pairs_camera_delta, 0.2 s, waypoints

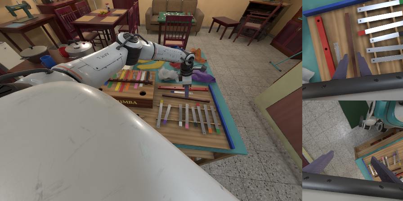R 393 144 -4, 0 62 78, -74 -52 41, 128. L 244 -49 691, 26 64 73, -19 77 -61, 30. Base. Head 42 52. Camera 582, 0 -62 -78

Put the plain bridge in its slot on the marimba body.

L: position x=+1 y=+12 z=+16 | head pan=-0.1 tilt=+0.0
